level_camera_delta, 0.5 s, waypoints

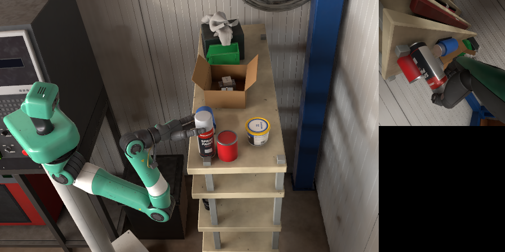R -66 953 1029, 98 -20 -5, 13 40 91, 58, tips 32 25 153, 27 108 154, 5 99 154. Camera 1116, -8 68 73, 99 12 0

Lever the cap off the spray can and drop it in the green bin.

R499496497485502501481t483535489i504470497m502484496
